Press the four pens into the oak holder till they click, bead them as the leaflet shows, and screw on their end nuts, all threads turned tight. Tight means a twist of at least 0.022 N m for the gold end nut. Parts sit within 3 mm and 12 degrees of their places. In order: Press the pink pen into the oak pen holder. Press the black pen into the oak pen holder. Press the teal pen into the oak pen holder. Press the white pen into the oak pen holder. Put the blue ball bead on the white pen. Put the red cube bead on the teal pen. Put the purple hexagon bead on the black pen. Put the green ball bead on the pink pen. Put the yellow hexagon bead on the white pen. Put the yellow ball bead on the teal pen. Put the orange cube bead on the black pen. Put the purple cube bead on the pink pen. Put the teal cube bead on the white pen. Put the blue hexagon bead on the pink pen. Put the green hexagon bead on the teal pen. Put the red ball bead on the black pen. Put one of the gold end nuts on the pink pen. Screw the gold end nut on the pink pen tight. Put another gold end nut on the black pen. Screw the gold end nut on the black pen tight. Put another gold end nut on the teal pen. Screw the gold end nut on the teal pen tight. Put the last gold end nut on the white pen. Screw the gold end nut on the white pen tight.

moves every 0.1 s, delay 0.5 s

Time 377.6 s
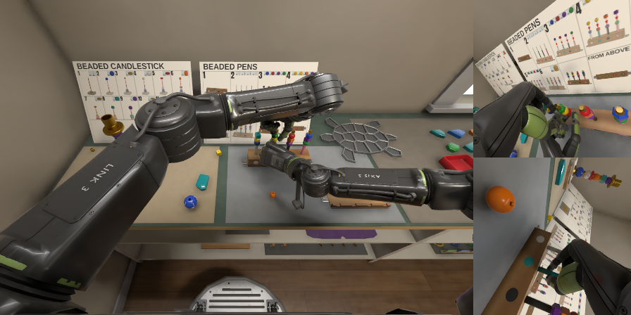C550 R530619362516540590402499518000t511537623i516555626m507545562r490543556l478542551e611569287 L531600358500600499555500417009t515471624i515437625m506456574r490460566l479461560e472551310 E500550

L502500488i500505499
L496500487i500506499
L488499491
L485499497
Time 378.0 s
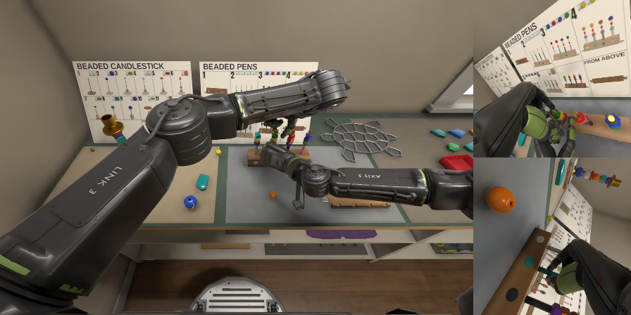C550 R530619361516540590402499518000t511537623i516555626m507545562r490543556l478542551e611569287 L534600360500600499555500417011t515471624i515432626m506456574r490460566l479461560e477551308 E500550

L488500504i499498501
L492500508i499496501
R500504498 L497500510i498494501
L502500511i498491502
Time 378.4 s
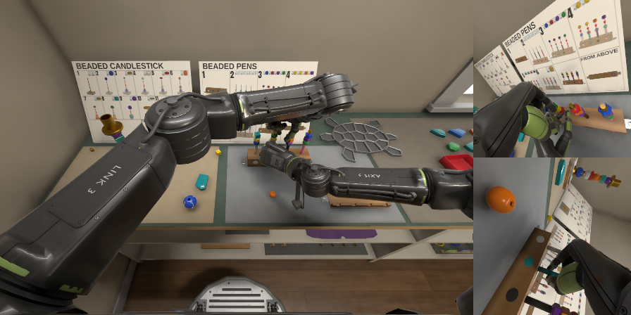C550 R530619361516540590402499518000t511537623i516556626m507545562r490543556l478542551e610568287 L535599356500600500555500416008t515471624i516439625m506456574r490460566l479461560e476549308 E500550

L507499509501500499500i498489502
R499505498 L512499504i498493501
L512500496i499498500
L509499490i499501500
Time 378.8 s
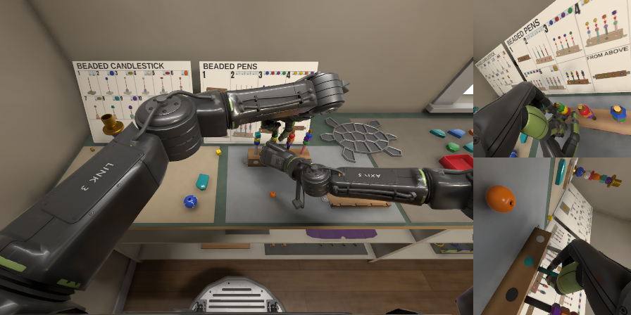C550 R531619362516540590402499518000t511537623i516556626m507545562r490543556l478542551e611568287 L531600357500600499555500416006t515471624i516443624m506456574r490460566l479461560e473550310 E500550

L502499486i500503499
R500504499 L497499483i500506499
L487500488i500505499
L481500497i499503499
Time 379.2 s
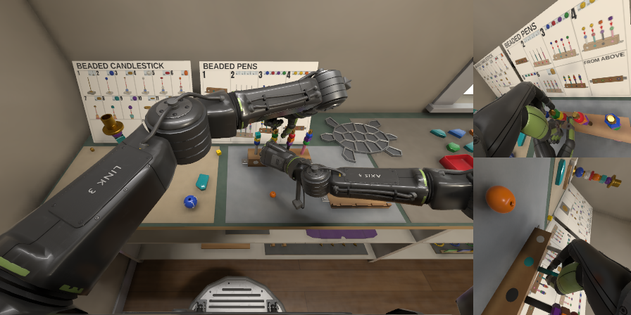C550 R530619361516540590402499518000t511537623i516555626m507545562r490543556l478542551e611568287 L534600360500600500555500417012t515470624i514431626m506456574r490460566l479461560e477550308 E500550

L485499506i500501500
L493499512
Rt505527487 L500499512
L505499509
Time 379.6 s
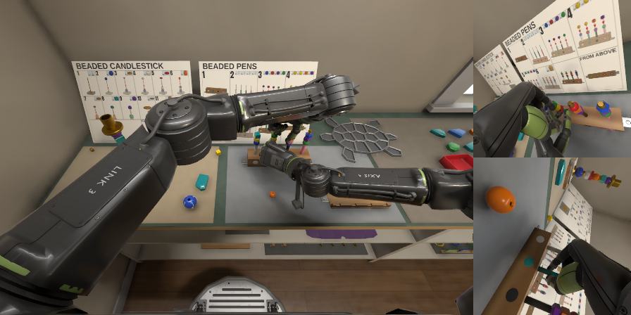C550 R530619361516540590402499518000t511537623i516556626m507545562r490543556l478542551e610568287 L535600354500600500555500416010t515471624i515434626m506457574r490460566l479461560e476550308 E500550

L508499505
L510499501
L510499496
L509499490i501504499
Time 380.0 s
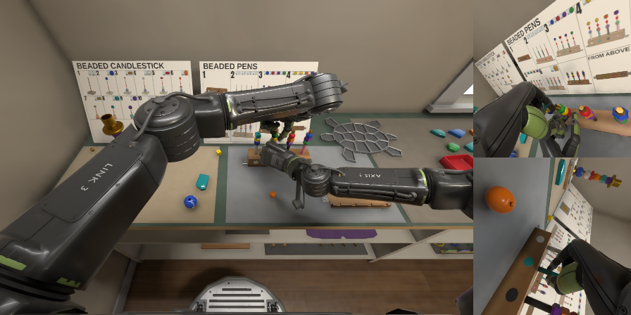C550 R530619362516540590402499518000t511537623i516555626m507545562r490543556l478542551e611568287 L531600358500600500555500417009t515471624i515436626m506457574r490460566l479461560e472551310 E500550

L504500485i501506498e501498500
L498500482
L488500488i499505499
L483500497i499500500
